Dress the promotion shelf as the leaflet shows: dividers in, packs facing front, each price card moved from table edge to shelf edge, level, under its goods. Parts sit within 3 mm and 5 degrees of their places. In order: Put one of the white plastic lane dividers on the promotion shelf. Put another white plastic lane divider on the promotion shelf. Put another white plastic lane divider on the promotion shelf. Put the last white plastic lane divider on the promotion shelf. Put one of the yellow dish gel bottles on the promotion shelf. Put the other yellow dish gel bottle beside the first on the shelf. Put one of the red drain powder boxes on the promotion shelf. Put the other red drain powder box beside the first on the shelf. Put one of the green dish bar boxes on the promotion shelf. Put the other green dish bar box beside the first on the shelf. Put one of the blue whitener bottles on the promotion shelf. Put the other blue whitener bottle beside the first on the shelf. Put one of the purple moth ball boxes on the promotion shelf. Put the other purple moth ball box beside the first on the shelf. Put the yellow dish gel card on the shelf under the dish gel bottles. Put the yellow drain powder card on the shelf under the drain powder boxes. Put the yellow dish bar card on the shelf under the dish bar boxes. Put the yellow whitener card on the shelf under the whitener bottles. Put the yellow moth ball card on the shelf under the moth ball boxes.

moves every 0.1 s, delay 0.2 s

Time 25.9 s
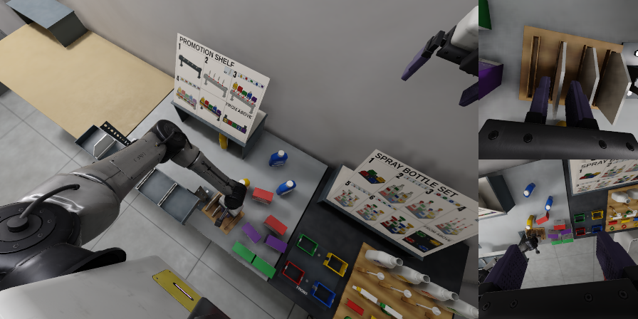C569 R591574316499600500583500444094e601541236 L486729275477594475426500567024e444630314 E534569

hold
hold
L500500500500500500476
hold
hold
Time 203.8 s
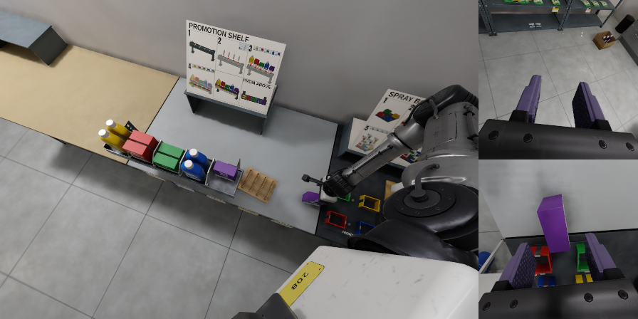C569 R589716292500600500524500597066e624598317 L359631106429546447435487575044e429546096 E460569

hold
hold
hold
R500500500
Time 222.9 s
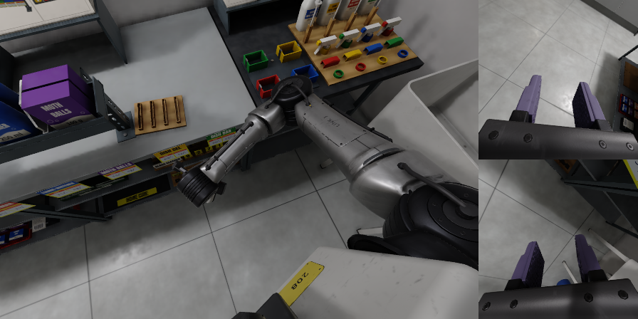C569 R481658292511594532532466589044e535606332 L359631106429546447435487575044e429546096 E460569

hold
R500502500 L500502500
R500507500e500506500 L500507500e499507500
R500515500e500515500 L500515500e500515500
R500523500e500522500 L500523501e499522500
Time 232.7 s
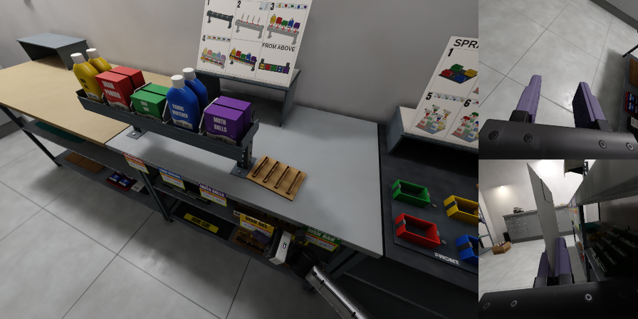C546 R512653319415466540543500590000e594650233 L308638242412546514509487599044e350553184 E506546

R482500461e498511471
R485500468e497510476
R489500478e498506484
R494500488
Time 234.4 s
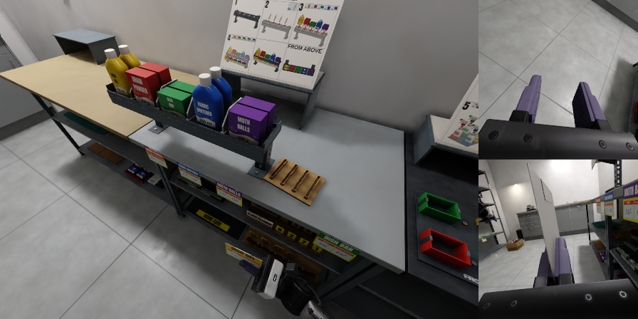C546 R502653297415466540542500591000e595656216 L308638242412546514509487599044e350553187 E506546

B500500562
B500500566
B500500571
B500501575
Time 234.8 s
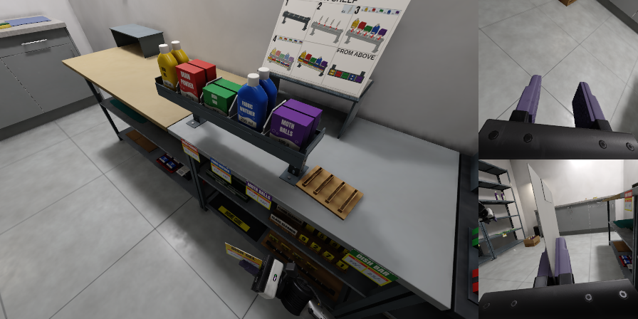C546 R502653297415466540542500591000e595656215 L308638242412546514509487599044e350553188 E506546

B500501579
B499500582
B499500583
B500500585
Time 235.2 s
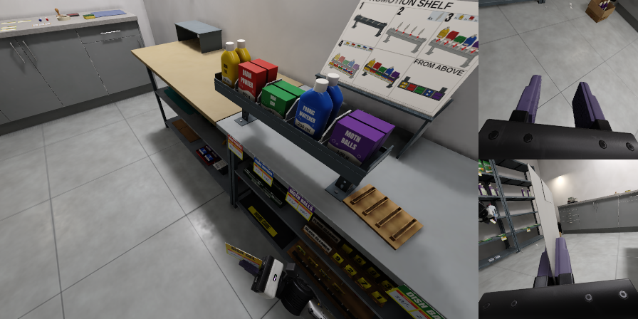C546 R502653297415466540542500591000e595656214 L308638242412546514509487599044e350553189 E506546

B500500586
B500500586
B500500585
B500500584
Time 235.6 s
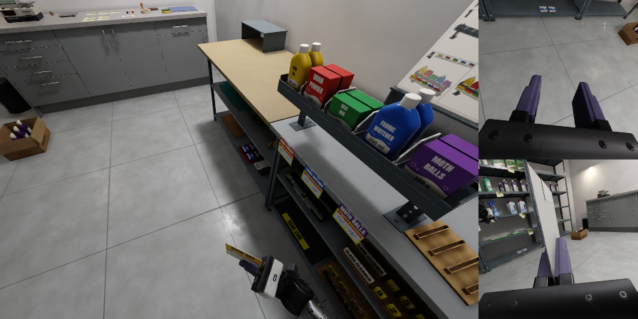C546 R502653297415466540542500591000e595656214 L308638242412546514509487599044e350553189 E506546

B500500583
B500500580
B500500576
B500500572
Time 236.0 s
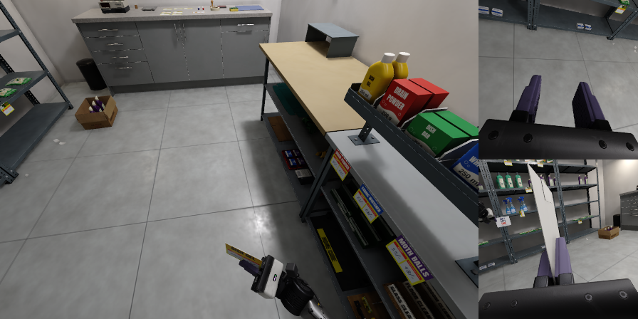C546 R502653297415466540542500591000e595656214 L308638242412546514509487599044e350553189 E506546

B500500567
B500500562
B500500557
B500501551
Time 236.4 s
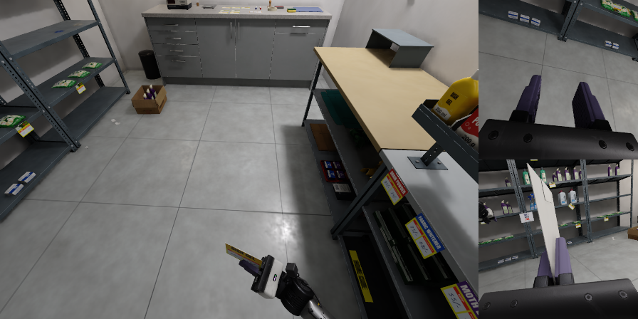C546 R502653297415466540542500591000e595656215 L308638242412546514509487599044e350553188 E506546

B500501544
B500500537
B500500531
B500500524
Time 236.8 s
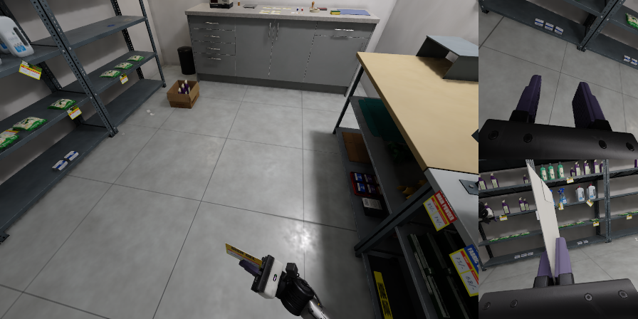C546 R502653297415466540542500591000e595656216 L308638242412546514509487599044e350553186 E506546

B500500516
B500500508
hold
hold
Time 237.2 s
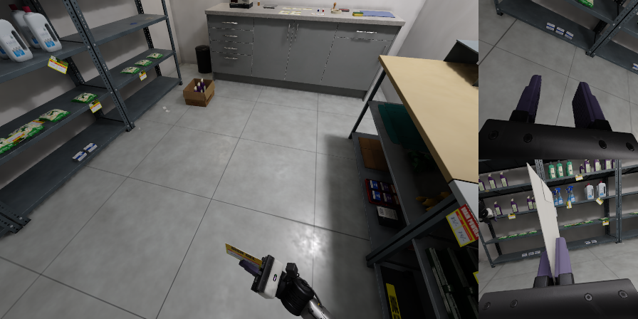C546 R502653297415466540542500591000e594656217 L308638242412546514509487599044e350553185 E506546

hold
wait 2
E497500
E483500
E457500
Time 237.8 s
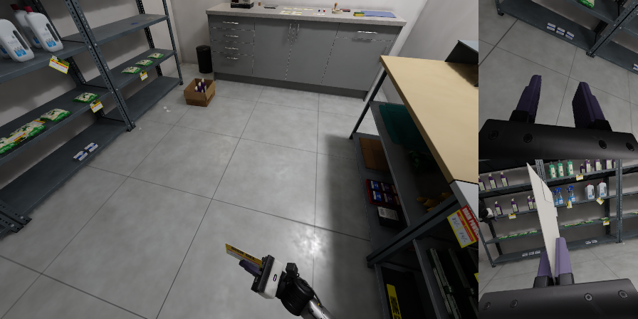C546 R502653297415466540542500591000e594656217 L308638242412546514509487599044e350553184 E506546

E424500
E393500
E367500
E351500
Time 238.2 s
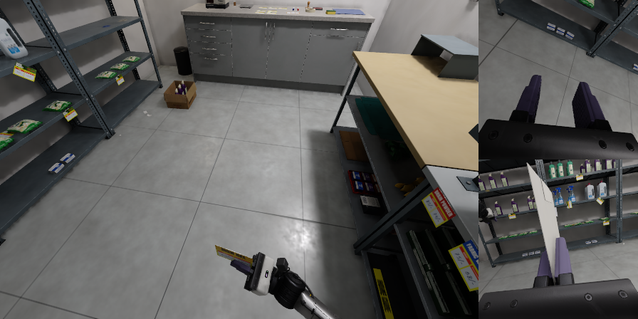C546 R495653296411466531533500594000e595656227 L308638223412546505499487599044e355553170 E500546

E346500
E351500
E367500
E393500
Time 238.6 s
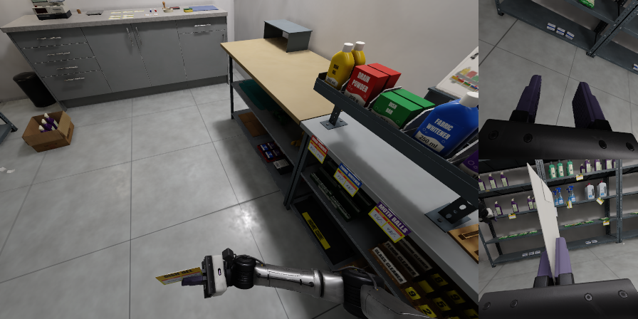C546 R457653280410466472470500596000e578656284 L350638110426546452440487579044e420553095 E463546

E426500
hold
hold
hold
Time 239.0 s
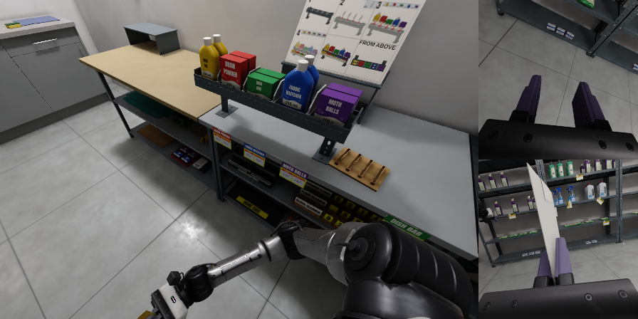C546 R439653255432466435431500572000e546656314 L421638055456546423411487544044e489553074 E437546

hold
hold
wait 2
R500491500
R500481500
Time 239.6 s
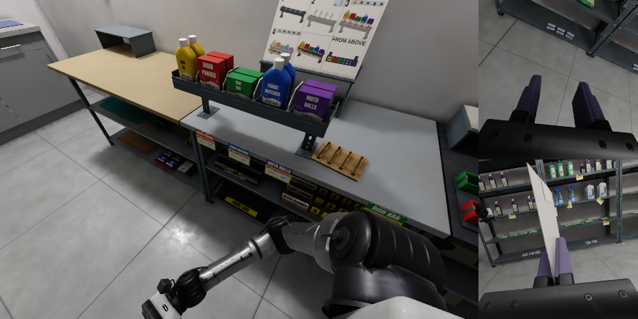C546 R437653249439466428424500565000e538656318 L438638048463546419407487535044e504553073 E431546

R500468501
R500458501
R500451501
R500450500
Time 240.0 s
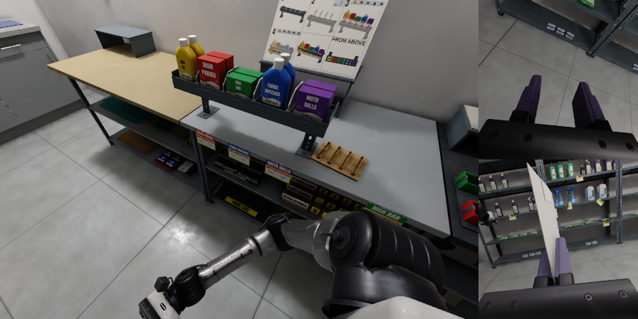C546 R437648249439466428424500565000e537655321 L438638048463546419407487535044e504553073 E431546

R501450500500501500500
R501452501
R501461502
R501473503
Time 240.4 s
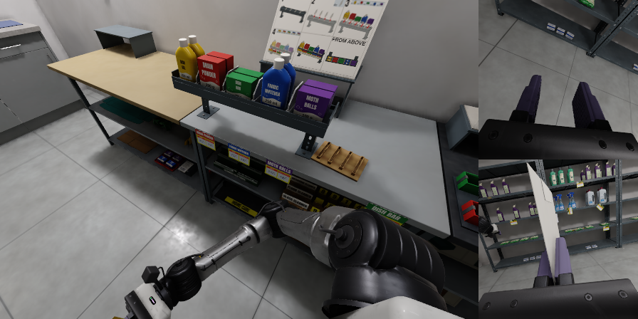C546 R437625249439466429424500565000e532649329 L438638048463546419407487535044e504553073 E431546

R501494502
R501512501
R501520500
R500519500499501501500
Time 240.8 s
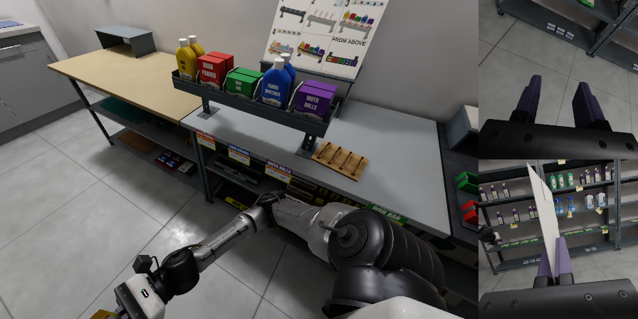C546 R437614250438466429424500566000e529644333 L438639048463546419407487535044e505553073 E431546

R499511500
R499504500500500500500
R500500500
hold
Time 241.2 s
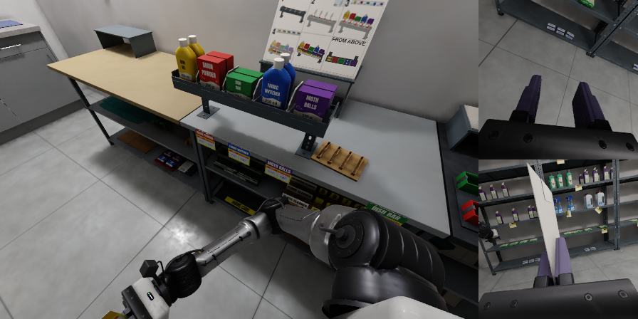C546 R437621251438465430425500566000e532648330 L438638048463546419407487535044e504553073 E431546

R500500500
R497498502500501500500
R488491507500505500500
R477482516500509501500
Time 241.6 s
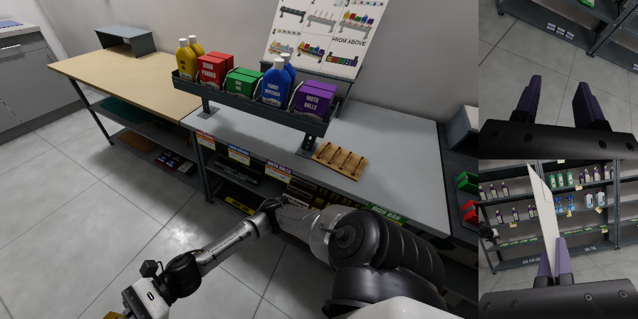C546 R437621251438465429425500566000e532647330 L438638048463546419407487535044e504553073 E431546

R466471525499513502500
R458462534499518502500
R453452544499522502500
R452445552499525503500e469496489
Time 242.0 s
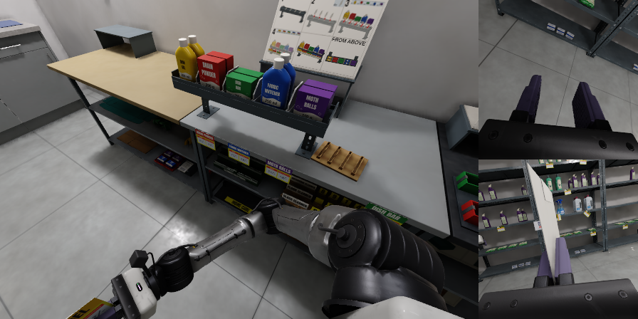C546 R428614257431464437433499574000e528647329 L438638048463546419407487535044e504553073 E431546

R455440559499527503500e466498482
R461440562500528503500e464499476
R467440565500528503500e461498471
R473442567500527503500e458495467
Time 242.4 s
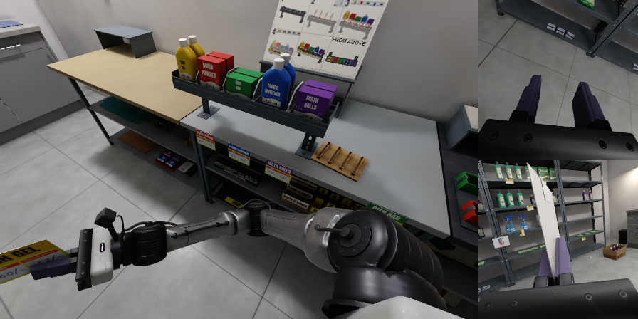C546 R411595274417461460458498591000e515645325 L438639048463546419407487535044e504553073 E431546

R479445569500527503500e457492464
R484451569501526503500e457487463
R488457568501524503500e458482465
R491462566501522504500e461478469
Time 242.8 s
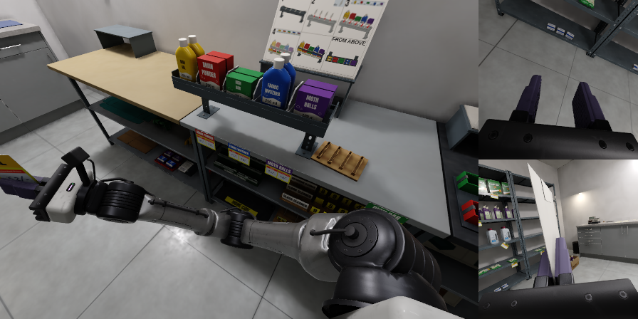C546 R397569302410457494495496600000e498642313 L438638048463546419407487535044e504553073 E431546

R494469563501519503500e465475476
R495476557502516503500e471475483
R495484549502513503500e478477490
R495491538501509502500e485482496
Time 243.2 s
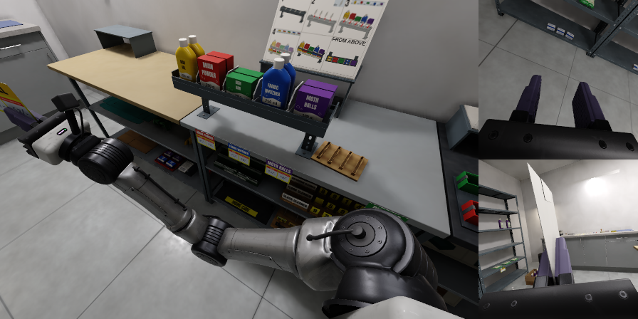C546 R392550333416452524530495595000e482633302 L438638048463546419407487535044e504553073 E431546

R496496528501506502500e490487499
R496498519501504501500e494491500
R497499511e496494501
R499500505500501500500e498497500
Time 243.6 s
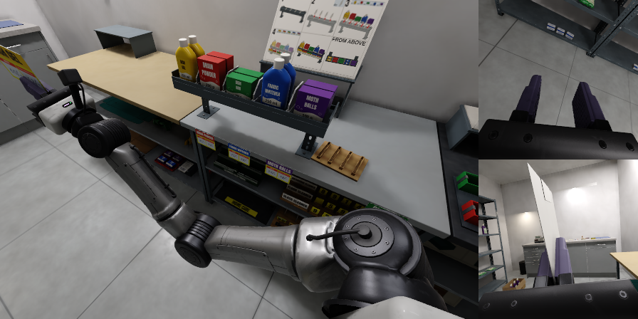C546 R390545350421448534543494590000e475625300 L438638048463546419407487535044e504553073 E431546

R500500502
hold
hold
hold
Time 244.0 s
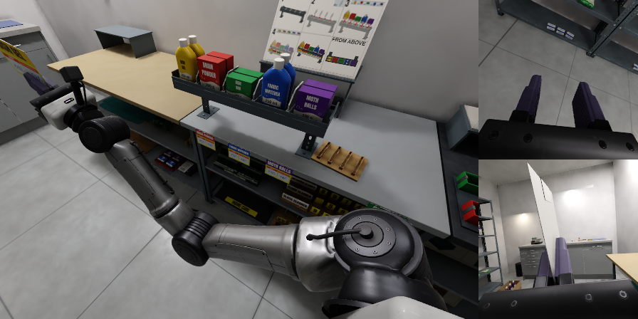C546 R389545353422448535545493589000e474624301 L438638048463546419407487535044e504553073 E431546

R500500501
R502500504500501500500
R505499511500502500500
R509498520499504500500e498496501
R513497528499505499500e496494501
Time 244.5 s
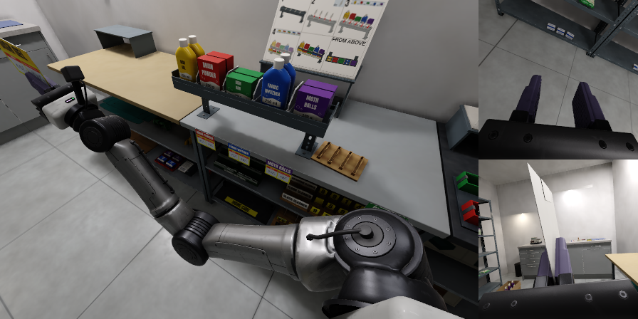C546 R389545353423448536545493589000e474624301 L438638048463546419407487535044e504553073 E431546

R517499535499506499500e496493503
R522501542498507499500e497493505
R526504547498508498500e497492505
R529508549498507498500e497492504
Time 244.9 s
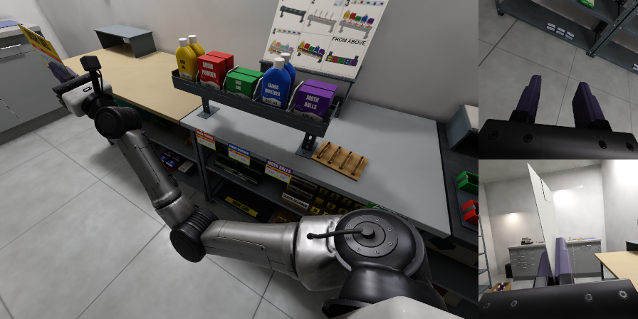C546 R395544367425449542552494585000e473621303 L438638048463546419407487535044e505553073 E431546

R529514548497506498500e497492502
R529518544497505499500e495491500
R528523539497504499500e494491497
R526527534497503498500e492489495
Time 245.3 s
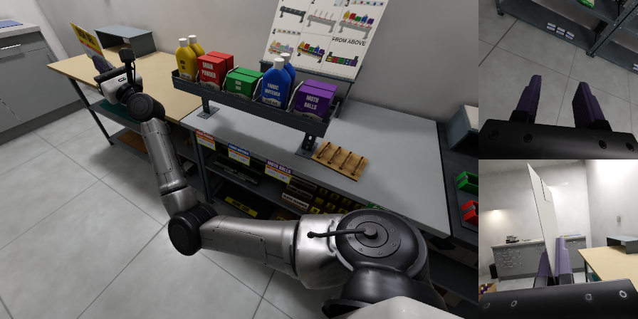C546 R407548387428452551560495580000e472618305 L438638048463546419407487535044e504553073 E431546

R523528528e491487493
R520531523498500498500e490485493
R517533518497500498500e489483493
R514534513497499498500e489481493
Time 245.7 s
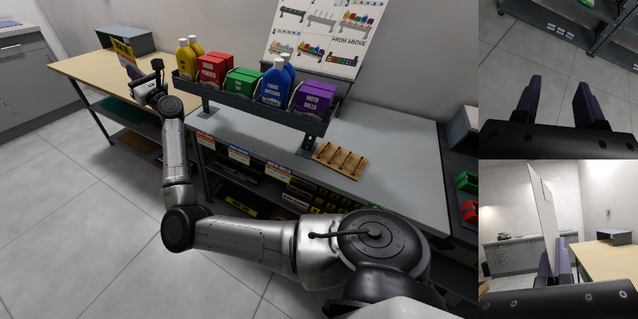C546 R418559401429455555562497578000e469614303 L438638048463546419407487535044e504553073 E431546

R511535508497498499500e490481494
R509536504497497499500e491481494
R506536500497497498500e492481495
R504535495497497498500e492481495
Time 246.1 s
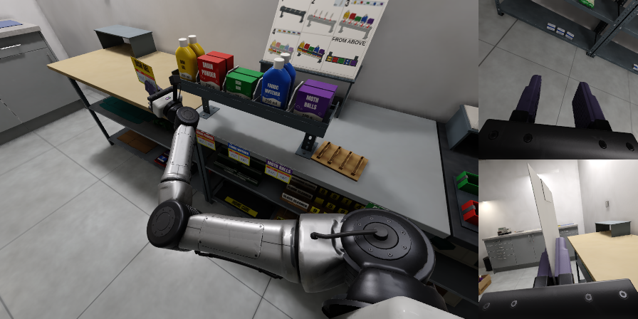C546 R424572406428458555561498579000e465607301 L438638048463546419407487535044e504553073 E431546

R501534491498497498500e493483494
R498532488498497498500e494485495
R497528487498497498500e494483495
R496525485498497499500e495485494
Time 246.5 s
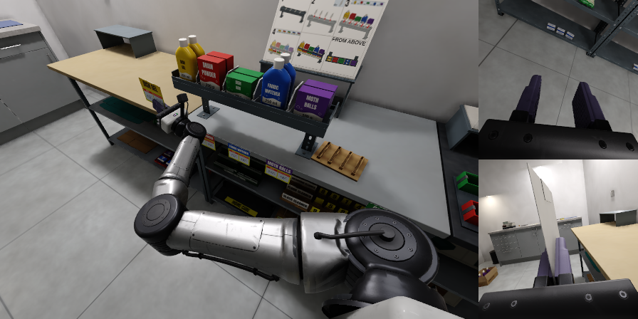C546 R426589403424462553557499582000e462599298 L438638048463546419407487535044e504553073 E431546

R495521485498498499500e495486494
R495517486498498498500e496488495
R496514488e497491495
R497510491e498493496
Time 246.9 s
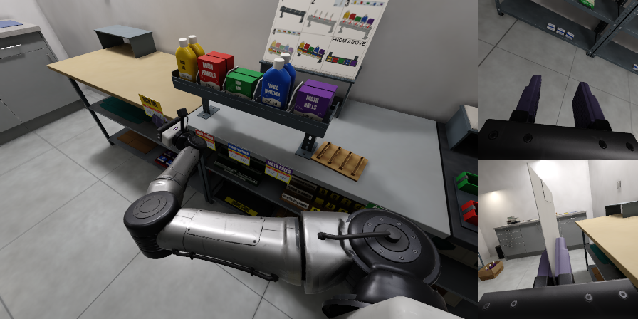C546 R424598397422464551554501584000e460593296 L438638048463546419407487535044e504553073 E431546

R497506494e499496498
R499503497
hold
hold
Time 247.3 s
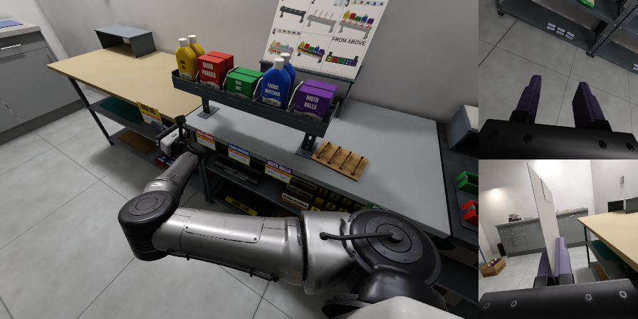C546 R423602394421465550553501584000e459590294 L438639048463546419407487535044e504553073 E431546

hold
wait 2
R504499508
R510498517
R519499530500499500500e508502528
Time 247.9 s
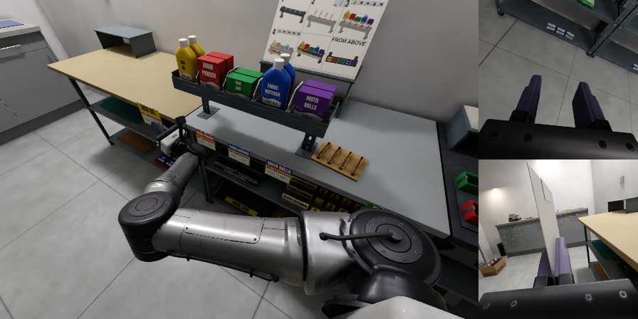C546 R423603393421466550553501584000e459590294 L438639048463546419407487535044e504553073 E431546

R525501540e513504539
R529501546e518507544
R529500547e521506545
R528500545e523505543
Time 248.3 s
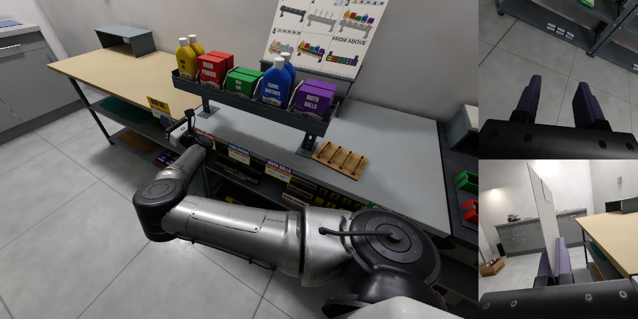C546 R430602405421465550553501585000e462591305 L438638048463546419407487535044e505553073 E431546

R527501541499500500500e524505540
R521500532
R514500521
R506500510
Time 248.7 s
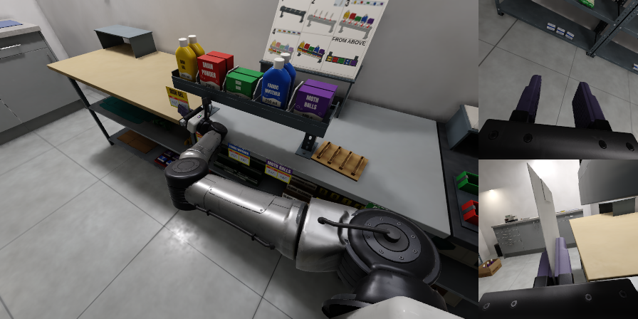C546 R441603424420466550553501585000e472594323 L438638048463546419407487535044e504553073 E431546

hold
hold
hold
R501499501
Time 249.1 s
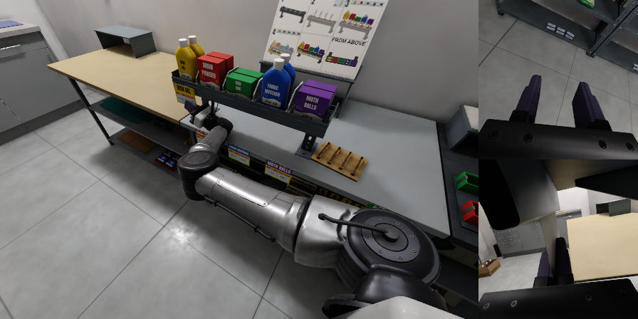C546 R445603430420466550553501585000e476595329 L438639048463546419407487535044e504553073 E431546

R501498501
R502498502501500501500
R502500504
R503501505
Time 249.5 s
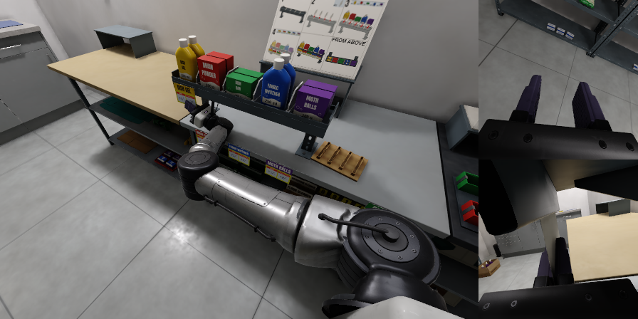C546 R445602430420466550553501585000e476595329 L438639048463546419407487535044e504553073 E431546

R503500504499501500500
R503500505
hold
hold
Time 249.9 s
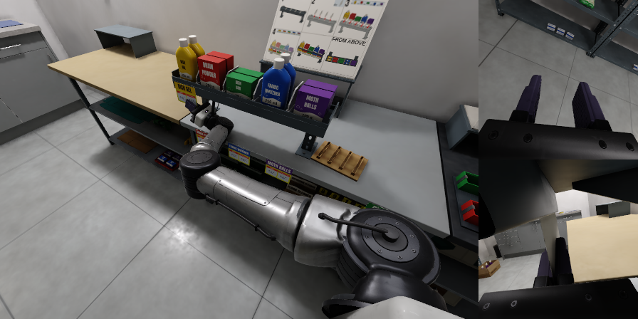C546 R446602431421465550553501585000e476595330 L438639048463546419407487535044e504553073 E431546

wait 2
R500499502500500500500
hold
R501499502
hold
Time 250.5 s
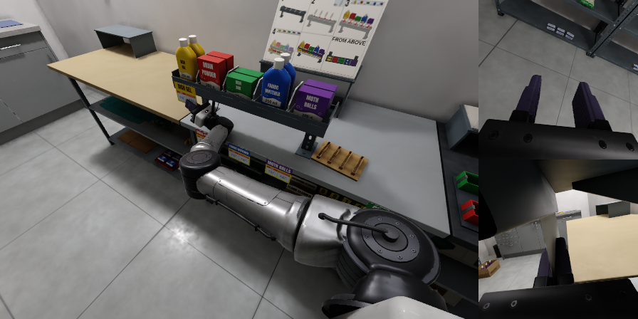C546 R446602431421465549553501585000e477595330 L438639048463546419407487535044e504553073 E431546

R500499501500500500500
hold
hold
hold
R500500500
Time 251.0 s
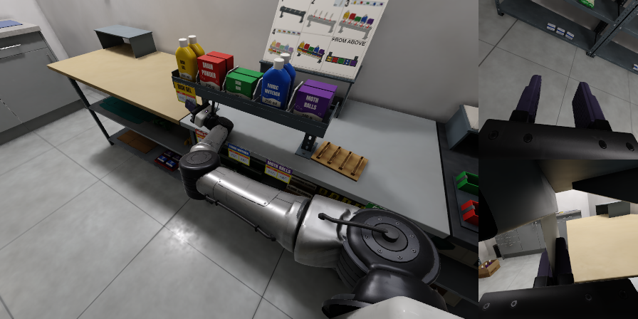C546 R446602431421465550553501585000e476595330 L438639048463546419407487535044e504553073 E431546

hold
hold
hold
R500500500500500500528
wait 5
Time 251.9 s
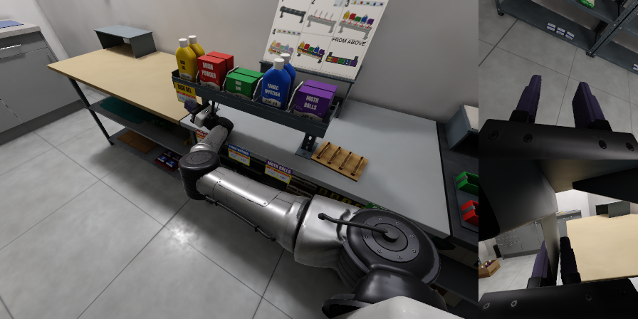C546 R446602431421465550553501585014e476595330 L438639048463546419407487535044e504553073 E431546

R501500500
R507500498499500500500
R515500495
R520500490
